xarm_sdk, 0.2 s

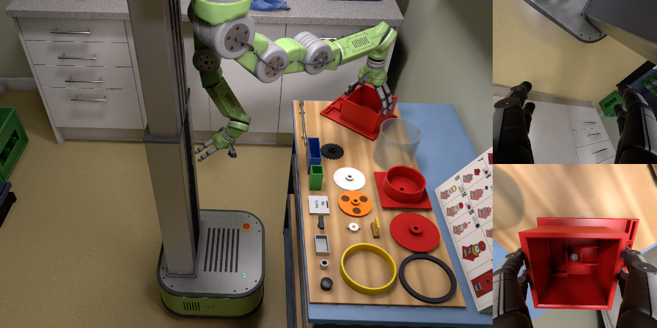R 561 152 956, 0 -1 -100, -79 61 -1, 126, tips 20 -78 144, 18 73 146, -18 72 146, -18 -79 143. L -1 258 590, -44 24 -87, -80 -55 25, 126, tips 18 74 147, 18 -74 147, -18 -74 147, -18 74 147. Base. Camera 160 -1186 1939, -1 71 -70, 100 3 1
right.set_servo_cartesian([560.8, 151.7, 956.0, -179.4, -0.4, -127.5])
right.set_gripper_position(850)
right.move_thumb(19.6, -77.9, 143.9)
right.move_index(18.4, 73.0, 146.1)
right.move_middle(-18.4, 71.6, 146.5)
right.move_ring(-18.4, -78.8, 143.4)
left.set_servo_cartesian([-1.5, 258.0, 590.5, 163.7, 25.5, -62.7])
left.set_gripper_position(850)
left.move_thumb(18.4, 74.0, 146.6)
left.move_index(18.4, -74.1, 146.5)
left.move_middle(-18.4, -74.1, 146.5)
left.move_ring(-18.4, 74.1, 146.5)
base.move(0.0, 0.0, 0.0)

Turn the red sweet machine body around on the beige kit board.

right.set_servo_cartesian([565.8, 155.1, 965.7, -179.6, -0.1, -114.5])
right.set_gripper_position(807)
right.move_thumb(18.9, -33.3, 150.8)
right.move_index(18.4, 5.1, 145.1)
right.move_middle(-18.4, 3.2, 144.3)
right.move_ring(-18.4, -7.7, 146.1)
left.set_servo_cartesian([-2.2, 257.7, 590.5, 163.8, 25.5, -62.7])
base.move(0.0, -0.1, 0.0)
